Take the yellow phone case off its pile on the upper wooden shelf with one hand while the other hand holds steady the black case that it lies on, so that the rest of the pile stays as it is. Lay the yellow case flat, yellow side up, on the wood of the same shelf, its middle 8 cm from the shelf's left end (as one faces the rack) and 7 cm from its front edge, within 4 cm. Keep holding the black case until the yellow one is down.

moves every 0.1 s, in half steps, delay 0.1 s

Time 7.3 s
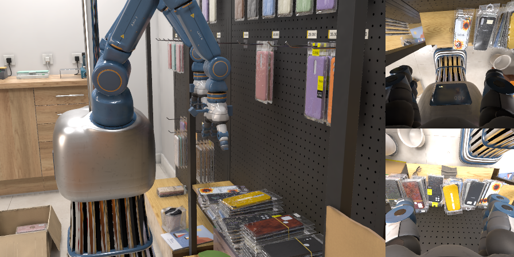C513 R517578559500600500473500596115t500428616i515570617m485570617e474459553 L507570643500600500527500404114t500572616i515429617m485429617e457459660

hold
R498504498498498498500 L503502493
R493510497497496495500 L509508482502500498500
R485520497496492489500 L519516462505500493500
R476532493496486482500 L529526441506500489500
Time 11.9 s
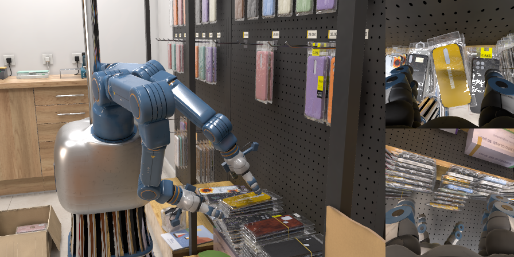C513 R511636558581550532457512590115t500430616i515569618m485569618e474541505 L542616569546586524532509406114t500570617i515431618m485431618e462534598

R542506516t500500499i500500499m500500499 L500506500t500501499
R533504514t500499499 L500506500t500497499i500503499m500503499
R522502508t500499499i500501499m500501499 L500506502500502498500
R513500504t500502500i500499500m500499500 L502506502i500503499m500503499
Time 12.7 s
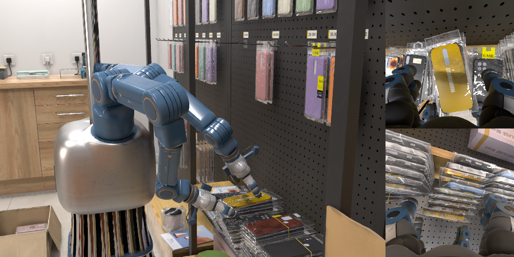C513 R522638563581550531458512590102t500437616i515561618m485561618e481542510 L543620570546585523532509405104t500564616i515437618m485437618e463537598

Rt500511500i500489500m500489500 Lt500498500i500502500m500502500
Rt500511500i500489500m500489500 L500502500
Rt500503500i500497500m500497500
Lt500501500i500499500m500499500
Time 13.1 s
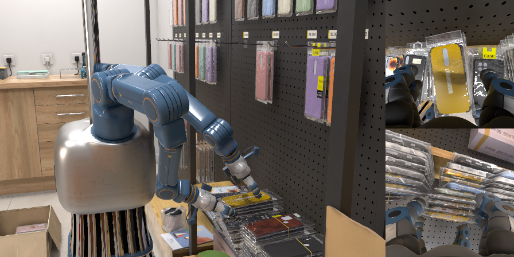C513 R522638562581550531458512590077t500450616i515549618m485549618e481542510 L543620570547585523532508405100t500562617i515439618m485439618e463538598

Rt500501500m500499500 Lt500501499i500500499m500500499
Rt500503500i500498500m500497500
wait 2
Rt500503500m500496500 Li500499500m500499500
hold
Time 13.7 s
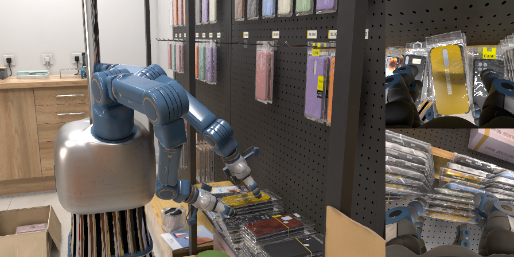C513 R522638562581550531458512590075t500451616i515547618m485549618e481542510 L543620570546585523532508405100t500562616i515440617m485440617e463538598

hold
Rm501495500 L501516504500506500500
Ri500499500 L502532508500512500500
Ri500498500 L502540510500512500500
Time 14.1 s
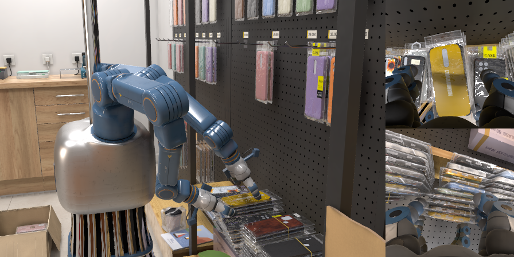C513 R522638562581550531458512590074t500451616i516547618m485549618e481542510 L544623570547585522529509405101t500562616i515439617m485439617e463538598

L503538505500508500500
L501530504500504500500
L500520502
L500508498
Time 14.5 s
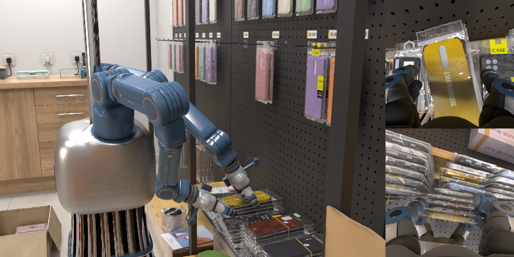C513 R522638562581550531458512590074t500451616i516546618m485549618e481542510 L544630572548585519523509403101t500562616i515439617m485439617e464542599

hold
hold
Lt500497500i500503500m500503500
Lt500491500i500509500m500509500
Lt500487500i500513500m500513500
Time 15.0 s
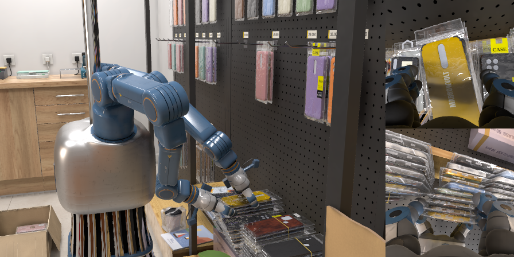C513 R522638562581550531458512590074t500451616i516546618m485549618e481542510 L544631571548585519524509403098t500561616i515440617m485440617e464544599

Lt500488500i500513500m500513500
Lt500488500i500513500m500513500
Lt500498500i500502500m500502500
Lt500497500i500501500m500502500
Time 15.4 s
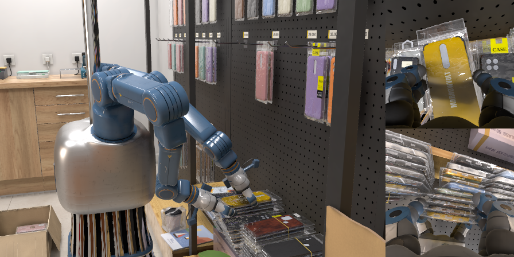C513 R522638562581550531458512590073t500451616i516546618m485549618e481542510 L544631571548585519524509403073t500549616i515454617m485452617e464544599

Lt500494500i500502500m500505500
Lt500493500i500504500m500506500
L498494500t500492500i500505500m500508500
L498486500i500505500m501509500
L498476498
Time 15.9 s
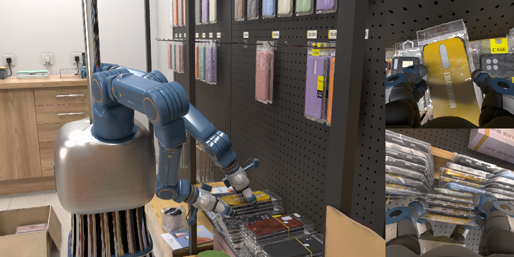C513 R522638562581550531458512590073t500451616i516545618m485549618e481542510 L544630571548585519524509403071t500547616i515455617m484451617e464543599

L498466498t500493499
L496460499
L496462499
L498476498
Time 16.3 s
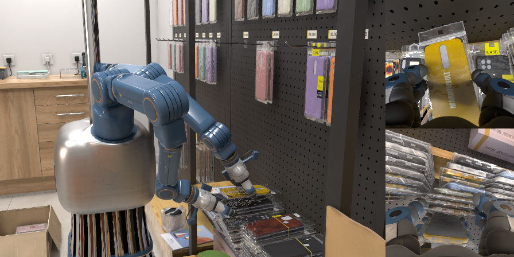C513 R522638562581550531458512590073t500451616i516545618m485549618e481542510 L543623571548585519523508403071t500547616i515455617m484452617e463536598

hold
hold
hold
L493496514
L486492533
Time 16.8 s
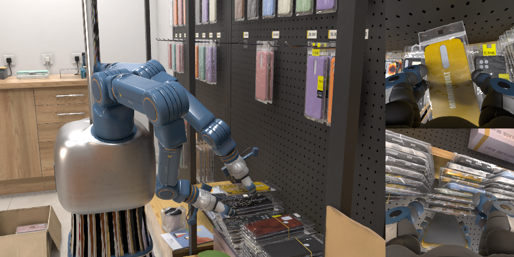C513 R522638562581550531458512590073t500451616i516545618m485549618e481542510 L543621571548585519523509403071t500547616i515455617m484452617e462534597

L475488560e471442489
L466486586e469434490
L465488601500502500500e473436497
Rt500503500m499496500 L466496605e485450505
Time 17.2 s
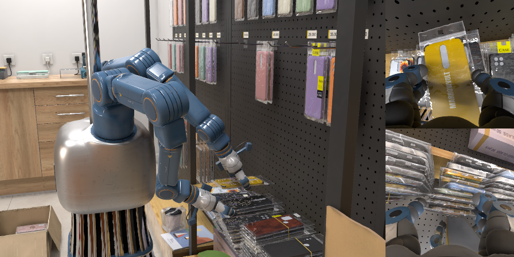C513 R522638562581550531458512590073t500451616i516545618m485549618e481542510 L538619584548585519523508403071t500547616i515455617m484452617e457522596

L468502606e496458513
L468504604
L468504604500502502500
L468504604
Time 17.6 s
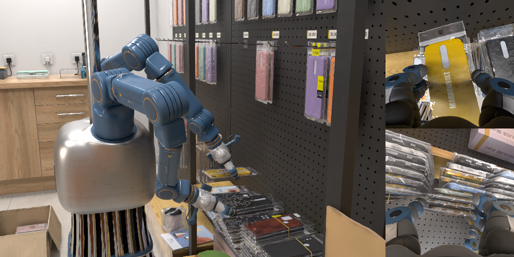C513 R522638562581550531458512590073t500452616i516545618m484549618e481542510 L531619607549585518522508403071t500547616i515455617m484452617e456512598

L469502602500502500500
L469502602502502500500
L468504604
Rm501495500 L468504604e536492540
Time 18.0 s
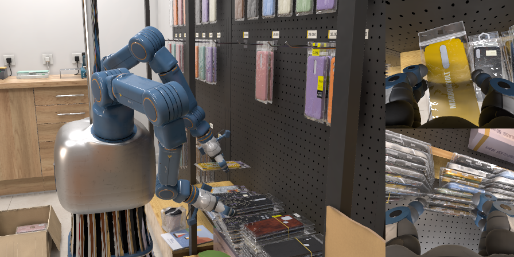C513 R522638562581550531458512590073t500452616i516545618m484549618e481542510 L525619629549586517520508402071t500547616i515455617m484452617e461506605

L469504602500502500500e539496543
L469512600e544508544
L473536589e548536537
L480560573e550566527
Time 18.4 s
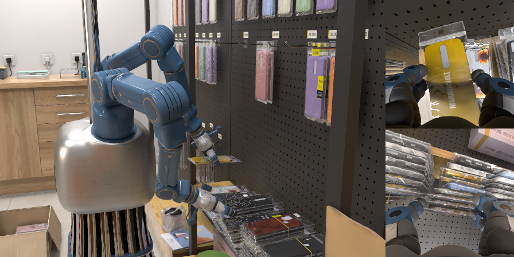C513 R522638562581550531458512590073t500452616i516545618m484549618e481542510 L518621652549585517519508402071t500547616i515455617m484452617e470506615

L491584545e543590510
L500596518e533602504
L501592506e520596498
L502578502e512580500
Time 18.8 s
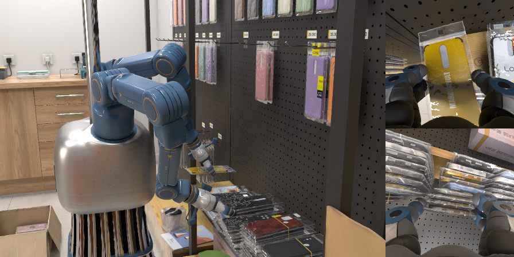C513 R522638562581550531458512590073t500452616i516545618m484549618e481542510 L515638663549586517519508402071t500547616i515455618m484452617e480524618

L502564500e506562499
L502548500e502550498
L500532500e500534500
L500518500e500518500
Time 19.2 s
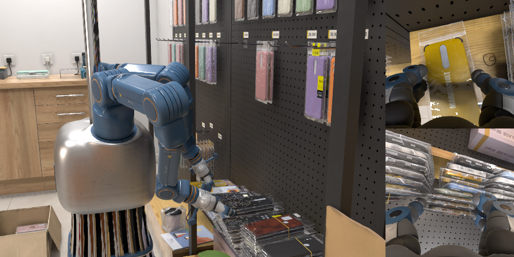C513 R522638562581550531458512590073t500452616i516545618m484549618e481542510 L516653663549586517519509402071t500547616i515455618m484452617e481539618

L500510500e500514502
L502504500i499505499m502509499e500508502
L500504500e500504500
Le500502500
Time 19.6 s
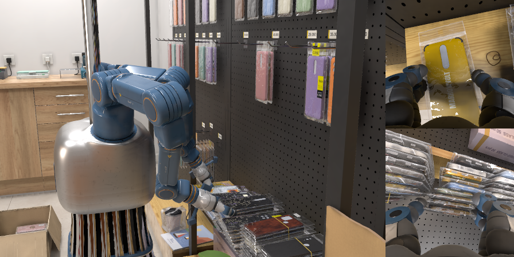C513 R522638562581550531458512590073t500452616i516545618m484549618e481542510 L516656663549585517519508402071t500547616i515455617m485451617e481541618

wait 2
L500502500
L500500500t500495500i500503500m501507500
Lt500498500i500501500m500502500
Lt500501500i500499500m500499500
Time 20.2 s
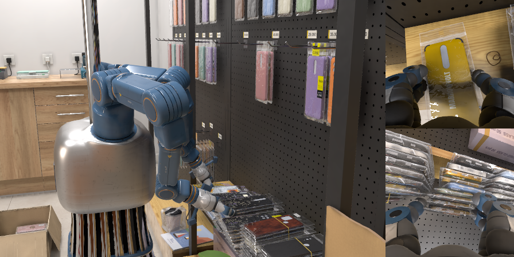C513 R522638562581550531458512590073t500452616i516545618m484549618e481542510 L516656663549586517519508402071t500547615i515455617m485452617e482541619

Li500498500m500499500
L502500498500502500500t500502500i500498500m500499500
Lt500503500i500497500m500498500
Lt500508500i500493500m500495500
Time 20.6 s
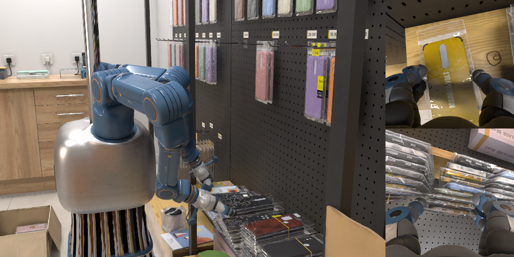C513 R522638562581550531458512590073t500452616i516545618m484549618e481542510 L516656663549586516519508402074t500548615i515454617m485449617e482541619

Lt500513500i500490500m500490500
Lt500513500i500491500m500493500
Lt500511499m500498500
Rm502495500 L500498500
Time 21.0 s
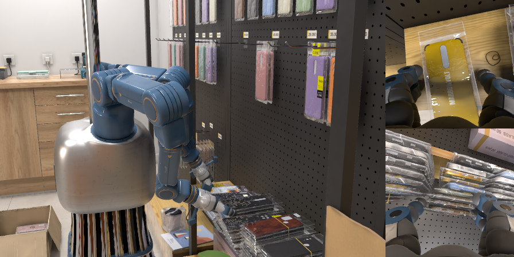C513 R522638562581550531458512590073t500452616i516545618m484549618e481542510 L516656663549586516519508402092t500558616i515446618m485442618e482541619

L498490500t500501500
Rm501496500 L498482500t500496501
Rt500501500m500499500 L500466500e497468496
Rt500499500i500501500m499500500 L500450502e495454495
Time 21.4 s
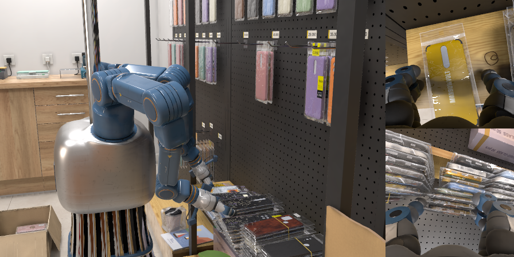C513 R522638562581550531458512590073t500452616i516545618m485549618e481542510 L516654663549585516519508402097t500562615i515443617m485442617e482539619

Rt500498500i500502500m499501500 L498436500t500498500e494438499
Rt500498500i500503500m500502500 L493430497t500502500i500496500m500497500e489430498
Rt500497500i500503500m500503500 L484432489t500504500i500495500m500495500e479432488
Rt500494500i500508500m500506500 L472436483m500496500
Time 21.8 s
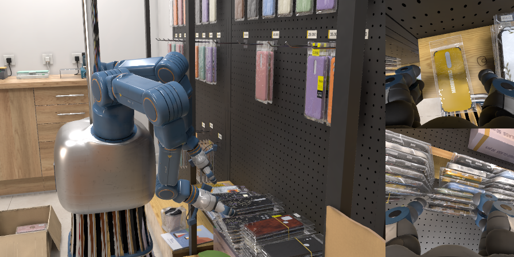C513 R522638562581550531458512590076t500450616i516547618m484550618e481542510 L515641663549585516519508402095t500560616i515442617m485442618e480527618

Rt500489500i500513500m500511500 L461444477
Rt500489500i500512500 L454454473
R493498497 L455464470
R487498495 L460470473e461472469
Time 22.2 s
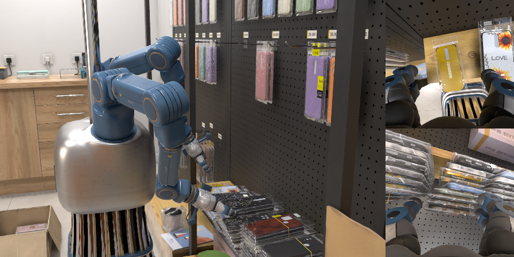C513 R522638562581550531458512590095t500441616i516557618m484559618e481542510 L507628658549585516518508402102t500563616i515439617m485438618e473514613

R476496491 L472478483e469482476
R465492487 L484488491e483488487
R456488482 L491496496
R451484481e465488478
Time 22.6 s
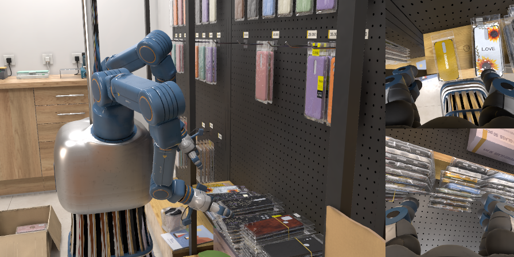C513 R517637560581550531458512590102t500437616i516561618m484562618e478541508 L501624654549585516519508402102t500564616i515438617m485438618e466509608

R449480482
R452478483
R465484489
R480490492
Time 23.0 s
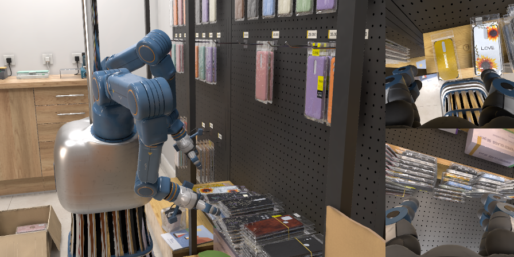C513 R506633556581550531458512590102t500437616i516561618m484562618e471537504 L500623654549585516519508402102t500564616i515438617m485438618e466509608

R491496496
hold
hold
hold
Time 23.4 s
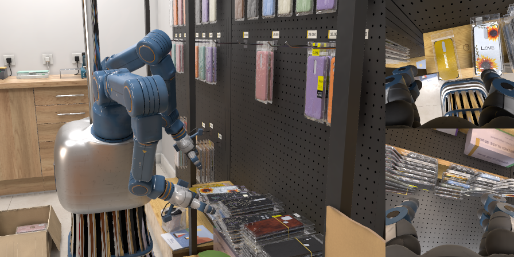C513 R503632555581550531458512590102t500437616i516561618m484562618e469536503 L500624654549586516519508402102t500564616i515438617m485438618e466509608

hold
hold
hold
hold
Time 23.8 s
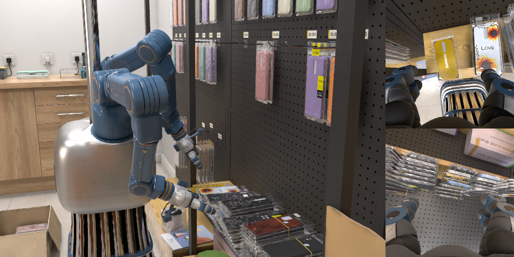C513 R503632555581550531458512590102t500437616i516561618m484562618e469536503 L500624654549586516519508402102t500564616i515438617m485438618e466509608

hold
hold
hold
hold
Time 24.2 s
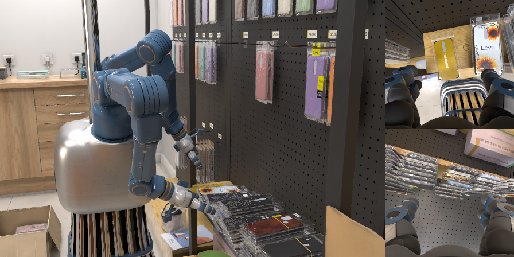C513 R503632555581550531458512590102t500437616i516561618m484562618e469536503 L500624654549586516519508402102t500564616i515438617m485438618e466509608

done
